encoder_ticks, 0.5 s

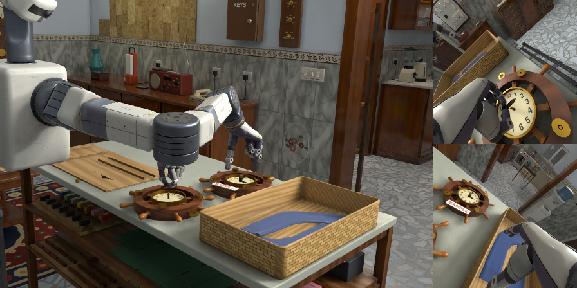R joints 60 81 -56 114 68 -64 34, 522 -399 202, 0 0 -100, 100 0 0, 96, tips 15 -13 123, 24 106 124, 7 106 126, -9 40 66, -21 39 59. L joints 71 11 -88 89 83 -53 -19, 450 -143 68, 0 1 -100, 6 100 1, 2, tips 18 -34 106, 19 -58 108, 6 -45 63, -10 -42 56, -22 -41 51. Torso joints 707. Base. Camera -478 -1292 599, 68 69 -25, 71 -70 3
2734,2975,1413,3340,2822,1316,2435,96,15,-13,123,24,106,124,7,106,126,-9,40,66,-21,39,59,2859,2171,1047,3066,2988,1444,1835,2,18,-34,106,19,-58,108,6,-45,63,-10,-42,56,-22,-41,51,707,0,0,2048

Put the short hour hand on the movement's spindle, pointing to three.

2733,2976,1413,3340,2823,1318,2435,96,15,-13,123,24,106,124,7,106,126,-9,40,66,-21,39,60,2849,2163,1046,3055,2984,1453,1824,0,18,-38,104,19,-53,106,6,-45,63,-10,-41,57,-21,-41,52,707,0,0,2048
